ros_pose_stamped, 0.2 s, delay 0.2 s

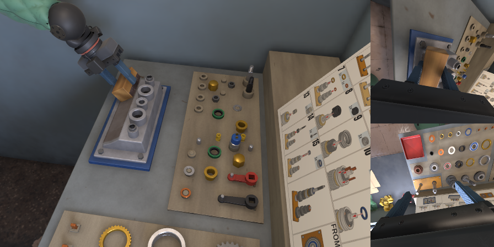R 633 -105 401, 0 0 -100, 0 100 0, 110. L 517 712 63, 57 -5 -82, 82 -7 57, 43. Base. Camera 710 112 601, -2 65 -76, 100 6 2
right_pose: {position: {x: 0.6329, y: -0.1050, z: 0.4010}, orientation: {x: 0.000, y: -1.000, z: 0.001, w: 0.001}}
right_gripper: {position: 0.1100}
left_pose: {position: {x: 0.5166, y: 0.7118, z: 0.0630}, orientation: {x: 0.703, y: 0.645, z: 0.201, w: 0.222}}
left_gripper: {position: 0.0433}
base: {forward: 0.0000, left: 0.0000, turn_left: 0.000}

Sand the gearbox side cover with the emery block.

right_pose: {position: {x: 0.6332, y: -0.1044, z: 0.4009}, orientation: {x: 0.000, y: -1.000, z: 0.001, w: 0.000}}
left_pose: {position: {x: 0.5168, y: 0.6822, z: 0.0576}, orientation: {x: 0.701, y: 0.647, z: 0.202, w: 0.221}}
left_gripper: {position: 0.0334}
